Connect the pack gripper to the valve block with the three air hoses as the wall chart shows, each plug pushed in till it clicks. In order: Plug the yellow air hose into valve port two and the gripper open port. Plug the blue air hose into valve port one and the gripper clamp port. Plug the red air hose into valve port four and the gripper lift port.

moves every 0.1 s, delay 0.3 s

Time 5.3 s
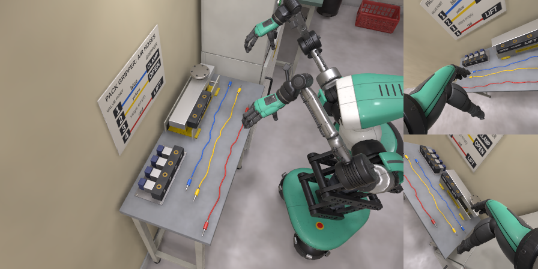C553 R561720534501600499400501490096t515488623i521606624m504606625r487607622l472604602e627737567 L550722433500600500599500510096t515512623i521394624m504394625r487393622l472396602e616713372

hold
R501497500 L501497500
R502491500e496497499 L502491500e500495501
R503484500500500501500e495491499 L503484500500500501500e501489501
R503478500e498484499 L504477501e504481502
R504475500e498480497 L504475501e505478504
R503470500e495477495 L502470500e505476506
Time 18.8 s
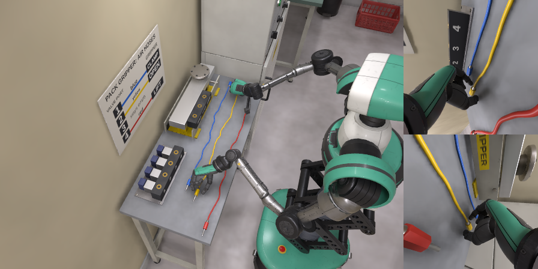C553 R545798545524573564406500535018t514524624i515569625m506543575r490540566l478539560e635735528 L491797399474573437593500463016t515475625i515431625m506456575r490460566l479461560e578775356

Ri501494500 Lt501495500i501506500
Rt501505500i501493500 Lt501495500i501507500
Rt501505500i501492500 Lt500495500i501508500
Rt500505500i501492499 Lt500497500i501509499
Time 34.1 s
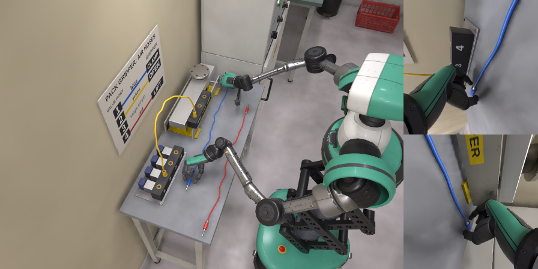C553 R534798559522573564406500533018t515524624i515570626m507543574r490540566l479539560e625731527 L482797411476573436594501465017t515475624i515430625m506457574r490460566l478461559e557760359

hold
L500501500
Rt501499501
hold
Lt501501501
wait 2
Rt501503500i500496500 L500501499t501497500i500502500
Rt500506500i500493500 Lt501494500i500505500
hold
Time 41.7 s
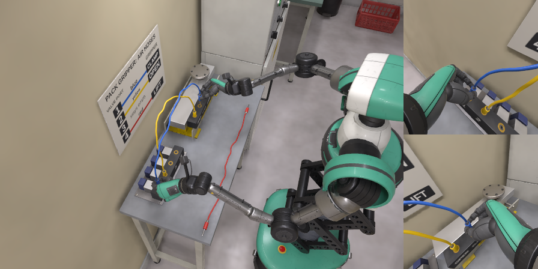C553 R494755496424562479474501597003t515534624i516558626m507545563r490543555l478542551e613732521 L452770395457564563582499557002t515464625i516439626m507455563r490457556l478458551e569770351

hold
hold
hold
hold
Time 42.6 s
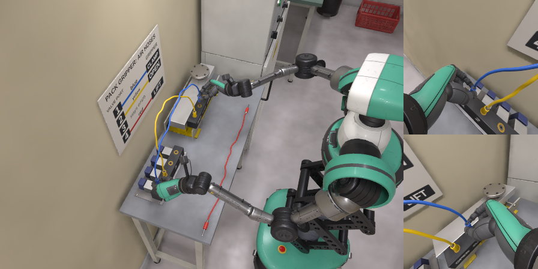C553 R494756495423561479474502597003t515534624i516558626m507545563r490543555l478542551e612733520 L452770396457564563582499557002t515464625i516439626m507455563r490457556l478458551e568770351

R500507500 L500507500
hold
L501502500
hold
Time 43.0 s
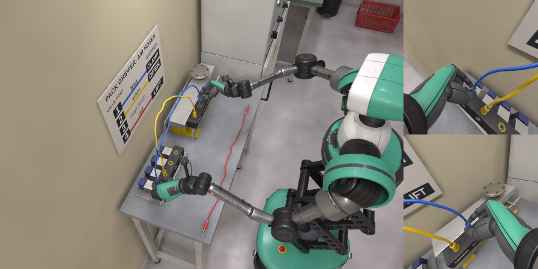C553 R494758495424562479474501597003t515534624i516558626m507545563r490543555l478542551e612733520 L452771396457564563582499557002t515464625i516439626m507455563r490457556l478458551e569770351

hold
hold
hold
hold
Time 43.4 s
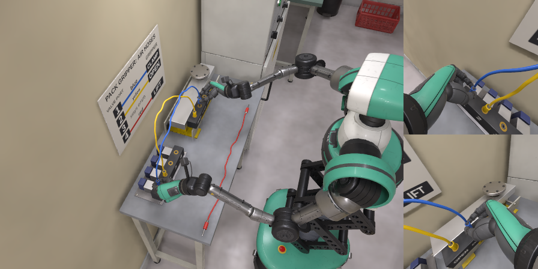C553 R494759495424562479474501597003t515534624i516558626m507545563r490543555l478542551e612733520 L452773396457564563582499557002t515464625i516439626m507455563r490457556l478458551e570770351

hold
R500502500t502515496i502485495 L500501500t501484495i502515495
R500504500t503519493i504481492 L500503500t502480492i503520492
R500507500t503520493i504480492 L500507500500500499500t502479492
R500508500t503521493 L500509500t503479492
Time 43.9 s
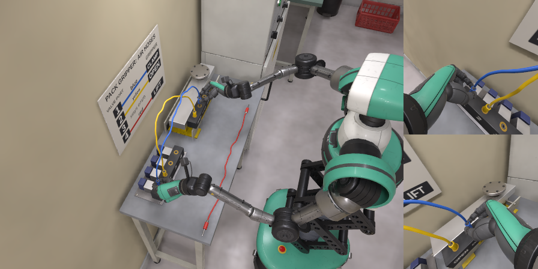C553 R494759495424562479474501597003t515534624i516558626m507545563r490543555l478542551e612733520 L452773396457564563582499557002t515464625i516439626m507455563r490457556l478458551e570770351

R500511501t502522491i501478490 L499511500i504520492
R499514501t501526489i501474487 L499514500t503475489i505524490
R498517501t502530487i503470485 L499517500t503471487i505528488
R498516500t503534484i506467483 L499517501t503468484i506531485
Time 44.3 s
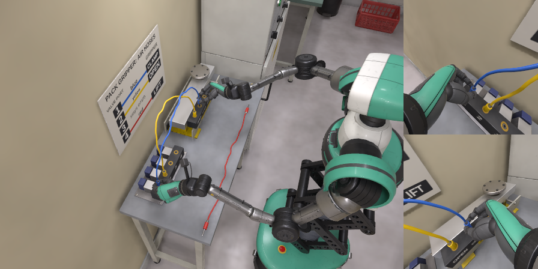C553 R494760495424561479474501597003t517534624i520558626m507545563r490543555l478542551e612734520 L452774395457564564582499557001t515463625i515439626m507455563r490457556l478458551e570770351

R499518500t504538481i508465480 L500517500t503464481i507534482
R498520500t504541478i508462476 L499519501t503461479i507538479
R497523500t503540478i508461475 L498522501t503461478i507540477
R497524500i508461476 L498525501t504461477
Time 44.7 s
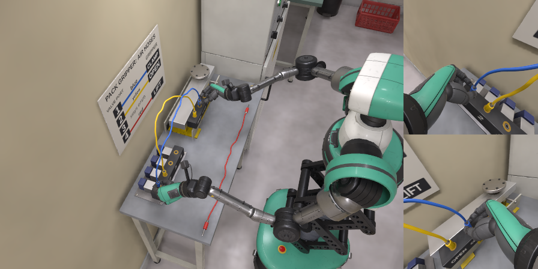C553 R494763495423560479474500597002t517534624i516557626m507545563r490543555l478542551e612735519 L452777395456563564582500557000t517463625i516440626m507455563r490457556l478458551e571771351

R497518500500500498500
R498514500 L499514500
R497509500 L499508500
R497503500 L499502500
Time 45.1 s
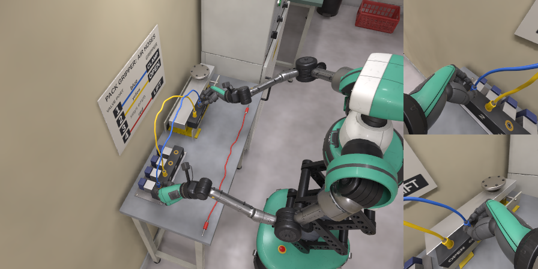C553 R494766495423560479474500597002t520535624i516557625m507545563r490543555l478542551e613737519 L452780396456563564582500557000t518462624i517439626m507455563r490457556l478458551e571771352

R498502500 L499501500
Re498496501
hold
hold
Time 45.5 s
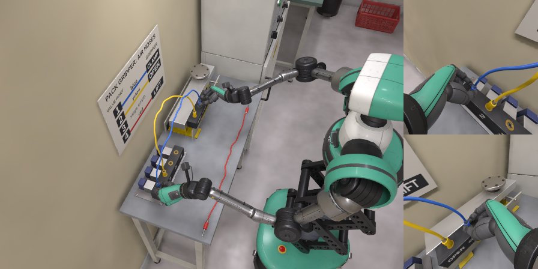C553 R494766495423561480474500597002t519535624i516557625m507545563r490543555l478542551e613737519 L452780396456564564582500557000t517462624i517439626m507455563r490457556l478458551e571772352

hold
R498502500t501522492i504478491 L500502500t502479491i503522491
R498500500t501500500i500499500 L500501500t501500500i500501500e499498496
Rt500499500i500501500 L500501500t500501500i500499500
Rt500499500i500501500 Lt501501500i501499500
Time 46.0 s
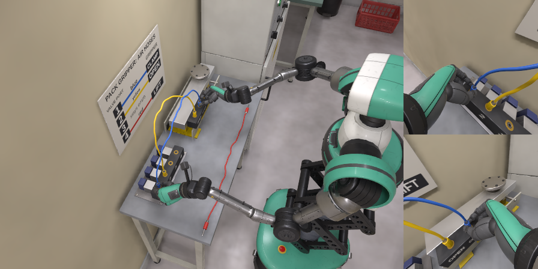C553 R494765495424561480474500597002t519535624i516557625m507545563r490543555l478542551e613736519 L452780396457564563582499557000t517462624i516439626m507455563r490457556l478458551e571772352

Rt500499499i500502499 L500501500500500500500t500501500i500498500
R502500500t500498499i500502499 L501500498t500502500i500498500
R513497503t499493499i500508499m500499504r500499504l500499503 L506497491t499510499i500492499m500501504r500502504l500501503
R526494507501500499500t498492500i500509500 L513494482499501500500t498512499i499493499m500501506r500501504
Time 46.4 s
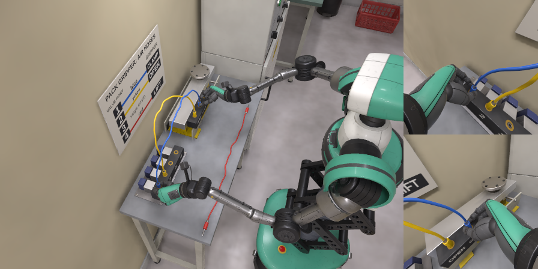C553 R494765495424562479474500597006t518532625i516559626m507545563r490543555l478542551e612736519 L452780396457564563582499557004t517464625i516437626m507455563r490457556l478458551e571771351

R541490508507496493500t497495500i499507500m499499508r500498507l501498506 L524491473492504499500t499508500i499497500m500500506r500502507l501502506
R550489507513492486500t498498501m499499507r500499504l501499503 L532489470484507498500m500500506l500501503
R550489504518489481500m500500503l500500503e527476519 L534489473477510497500m500500505r500500503l500500503
R545492502520487478500m500500502r500500502l500500502 L532492479472513496500m500501504r500500502l500500502
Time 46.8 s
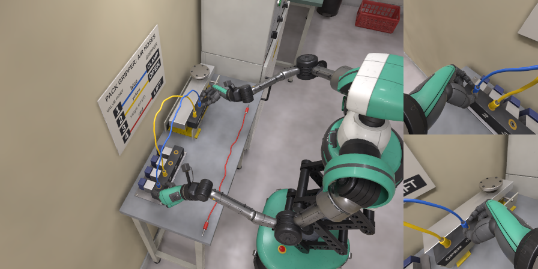C553 R499765497424562480474500597015t517526624i516566625m507544566r490542558l478541553e616735522 L454779392457565563582499557014t516473624i516430625m507456566r490458559l478459553e573772348

R539494500521486476500m500500502r500499503 L530494485469515495500m499500502r500500502
R536496499522486475500r500500502 L528495488468515495500
R534498498522487475500m500501502r500500502l501500501 L527495490468514495500m500500501r500500501l501500501
R533499498522487476500 L527496491469514495500
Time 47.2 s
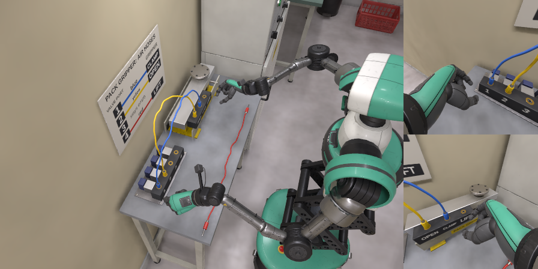C553 R518761499443581487461487591018t516524625i515570625m506543571r490541563l478540557e627727529 L467775381466582547589511545017t515476624i515430626m507457573r490459564l478460557e577771334

R532502499521487476500 L528497491469515495500e493481478
R531506501521486476500l500499501 L528498491468515496500l500501501e493480479
R529511504521486476500 L528498491468514496500
R526518508522487476500e495495499 L528499491469514495500
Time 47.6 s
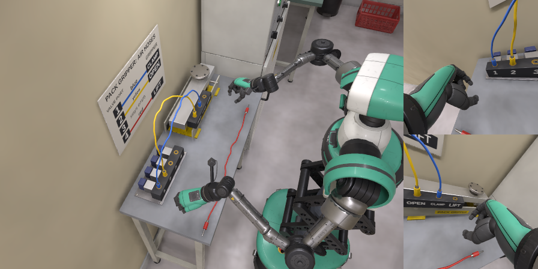C553 R534760499474596505439479577018t516524625i515570625m506543574r490540566l479540559e629722531 L479774375477597512596520520017t515476624i515430626m506457574r490459565l479460559e575765324

R519526513522487477500 L530502490469514495500
R513533516521487477500 L529507488469514495500
R508541516520488478500 L521521489470513495500
R505545515518489480500 L510532491473512496500
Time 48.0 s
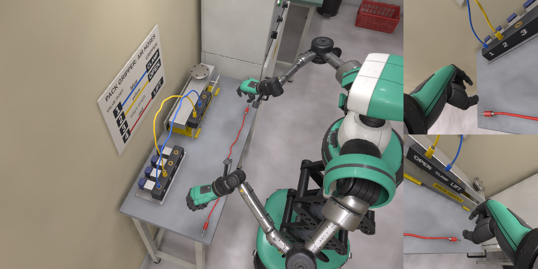C553 R547765501502595532420483558018t516524625i515570625m506544574r490540566l478539560e628720531 L491774370481595474598517492017t515476624i515430626m507457574r490459566l479461560e573758316

R503542510513492486500 L503535495482508497500
R501533505507496493500e491508495 L501528498491504499500
R501518501 L501516500
R501506500500499500500
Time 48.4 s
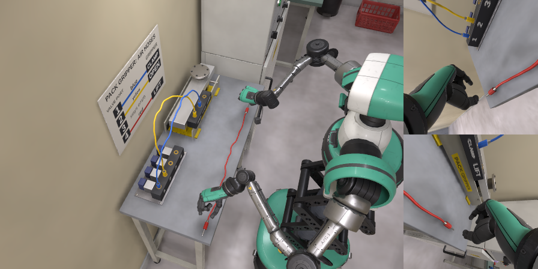C553 R551779509522578558408496540018t516524625i515570625m506544574r490540566l478539560e624723529 L499780365478578441595504470017t515476624i515430626m507457574r490459566l479461560e574754312

L500500500
R500500500
hold
R500504499 L500504500500501499500
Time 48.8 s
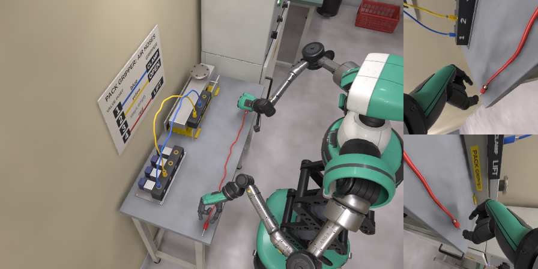C553 R552788510524573564407500536018t516524625i515570625m506544574r490540566l478539560e622725527 L499788364477573436594500466017t515476624i515430626m507457574r490459566l479461560e575755313

R501512499 L501511498500502499500
R501519499500499500500 L502516498500502500500
R500521499 L501518498500502500500
R500518499 L501516499
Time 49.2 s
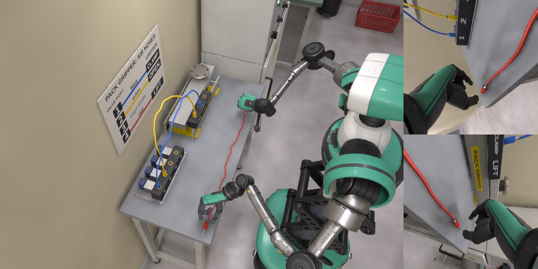C553 R552789510524573564406500535018t516524625i515570625m506544574r490540566l478539560e622725527 L499788364477573436594500466017t515476624i515430626m507457574r490459566l479461560e575755312

R500513499 L500513500
R500508500 L501508501
hold
hold
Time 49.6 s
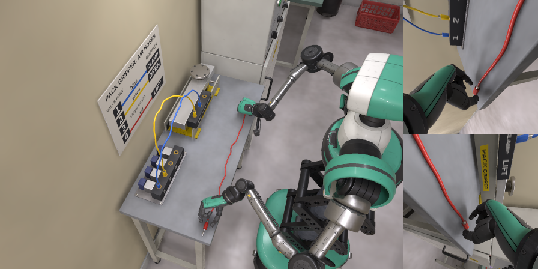C553 R552796510524573564406500535018t516524625i515570625m506544574r490540566l478539560e621729526 L499795363476573436593499464017t515476624i515430626m507457574r490459566l479461560e577756312

Li500501499
Lt499500500
Rt501504499i500498500 Lt500497500i500505500
Rt501506500i500496501 Lt500495500
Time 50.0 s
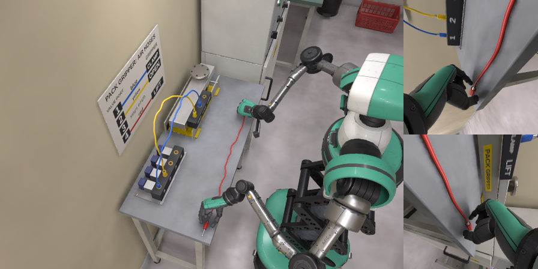C553 R552798510523573564406500535018t514524625i515570625m506544574r490540566l478539560e620729526 L500797364476573436593500464017t515476624i515431625m507457574r490459566l479461560e577757312

Ri500496500 Li500505500
Rt501505500i500495500 Lt500496500i501507500
Rt501505500i501493500 Lt500496500i501506500
Rt501505500 Lt500496500i501507500
Rt501505500i501494500 Lt500496500i501508499
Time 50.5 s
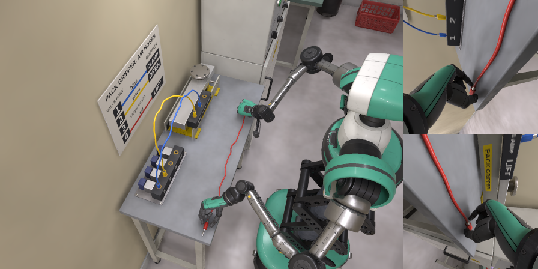C553 R552798510523573564406500535012t514528625i515567626m506544574r490540566l478539560e621729526 L500797364476573436593500464011t515471624i515435626m507457574r490459566l479461560e577757312

Rt501505500i501492500 Lt500496500i501508499
R501501500t500506499i501492499 Lt500499500i501504499
Ri501492498 Lt501490497i502512496m500500498r500500499l500499499
Rt502514495i503484494m500500498r500500498l501500498 Lt502480492i504521491m500500497r500500497l501500497
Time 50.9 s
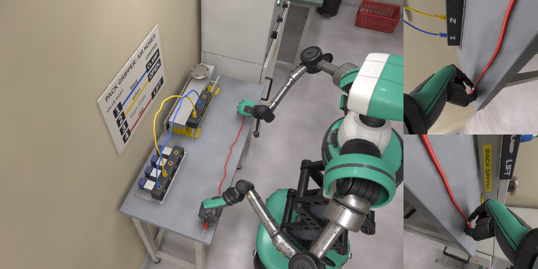C553 R552798510523573564406500535005t515533625i515562626m506544574r490540566l478539560e621729526 L499797364475573436593500464004t515467625i515440626m507457574r490459566l479461560e577757312

Rt503523491i505475489m500500497r500500497 Lt503475489i505526488m500500497l501500497
Rt503526489i505472487m500500497l501500497 Li505526488m500500497r500500497l501499497
Rm500500497r500500497 Li505527488m500500497r500500497l501500497
Rm500500497r500500497l501500497 Lm500500497l500500498
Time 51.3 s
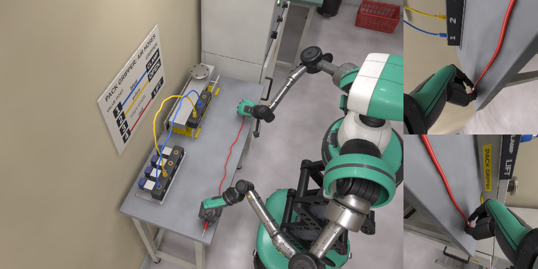C553 R552798510523573564406499535002t515535624i515560626m506544573r490540565l479539559e621729526 L499797363475573436593500464002t515466624i516442626m507457572r490459564l479461558e577757312

Rm500500497r500500497 Lm500500497r500500497l500500498
Rm500500497r500500497l500500498
Rm500500497r500501497l500500498 Lm500500497r500499497l500499498
hold
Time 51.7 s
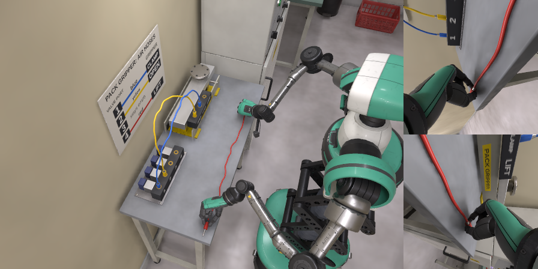C553 R552798510523573564406499535001t515536624i516560626m506544569r490540561l479539555e621729526 L500797364475573436593500464001t515465624i516442626m507456568r490460560l479461555e577757312

Rm500500497r500501498l500501498 Lm500500497l500499498
R501500499 L500499499r499499499
R501489499 L500492499
R501474500498500500500t504525489m500501498r500501499l500501499 L499482500502500500500t502479492i504523490m500499498r500499499l500499499
R500456501492500505500t503522491i503475489e519478513 L499469500510499499500t502486496i503516494r500499499
R502445503484500510500t503514495i502483494l500501499e534472517 L501462500519499498500t501489497i501513495
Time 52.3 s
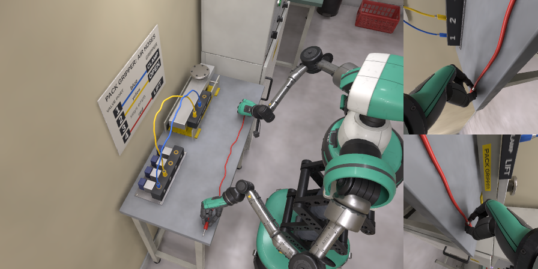C553 R552798510523573564406499535001t515536624i517560626m506544564r490541557l479540552e621729526 L500797363476573436593500464001t515465624i516442626m507456564r490459557l478459552e577757312

R503444505479501514500t502513496i501484495r499501499l500501499 L503461502526498499500t501488497i500514495
R505450506477503517500t503516494i502482493 L505465506529496501500t502484495i502516494e510480478
R504458507476505518500t503519493i502479491r500501499 L505471511531494501500t502485495i502513495
R503464508476506518500t503522492i503477490 L505475514531492500500t502487496i502512496
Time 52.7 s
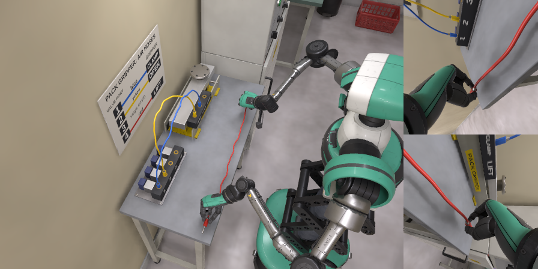C553 R552783510518581556406497535002t515536624i517559626m506545563r490542557l478541551e628722530 L499787364477581446593503464003t515467624i516442626m507455562r490457556l478458551e577752308

R501469508476508517500t504524490i504476489 L505479517530490499500
R500473507476510517500t503522492i503478491 L504482520529489499500
R497476507476511516500t503515495i502485495 L501485524528487499500
R493480508476512515500t502513496i502487496 L498487527528486498500
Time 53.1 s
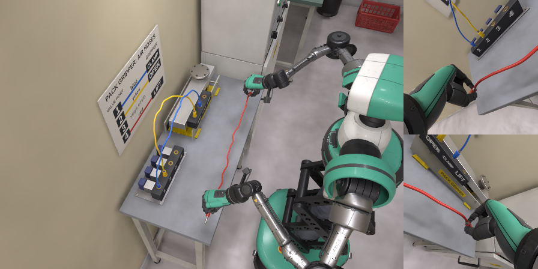C553 R553766511498596526411487543002t515535624i516559626m507545563r490543556l478542550e648715534 L502775369479596482595517475003t515466624i516442626m507455562r490457556l478458551e582747301

R489483508477514514500 L495489531527484497500
R486486507477515513500 L493491534526483496500
R482488503477516512500 L492493539524481496500
R479491501478517511500 L491495543523480496500t503485495i503515494
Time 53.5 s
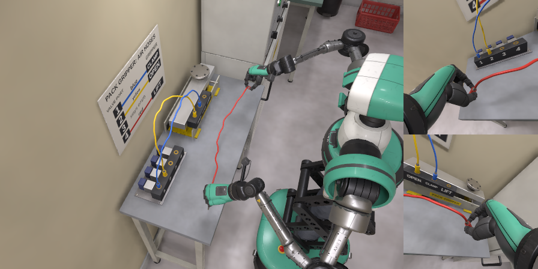C553 R551756513478597496422485560003t516535624i516559626m507545562r490543556l478542550e660712534 L503769380481596518598520500003t515466624i516442626m507455562r490457556l478458551e585756306

R473494495479518510500 L489497551522479495500t503483494i503518493
R468496492480519510500e469503502 L487500556521479495500t503480493i503520492
R461499491484519509500 L480502559517478498500t503478492i504522491
R456501493490519509500 L473504558513478501500t503475490i504524489
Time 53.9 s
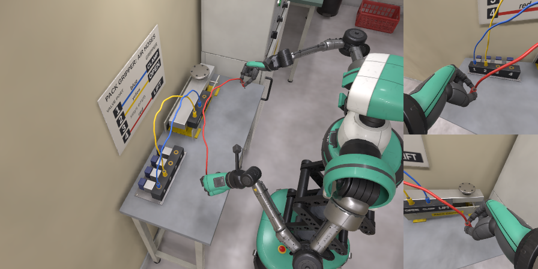C553 R543751514458587474440495580003t516535624i515560626m507545562r490543556l478542550e660712534 L499765396477586545595509530003t515466624i516442626m507455562r490457556l478458551e581768323

R452506496497517509500t502514495i503484494 L464505551508480505500t504474490i505525489e482496557
R452506501502514510500t502517494i503482493 L459506541505484509500e478488540
R460505505503509509500t502519493i504480492 L462505526503490509500e478485519
R472504506503504507500t502522492i504478491 L470504513502496508500e484488507
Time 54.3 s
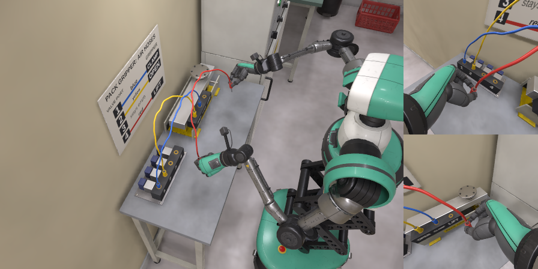C553 R528750511440574469462507592003t516535624i515560626m507545562r490543556l478542550e645715534 L491765419465574557582494557002t515466624i516442626m507455562r490457556l478458551e575774350

R487501504t503524490i504476489 L483502503
R497500502t503526489i502473487
R501499500501500501500t504523491i502476490 Lt503479491i504523490
Rt504515495i502484494 Lt502486495i502516494
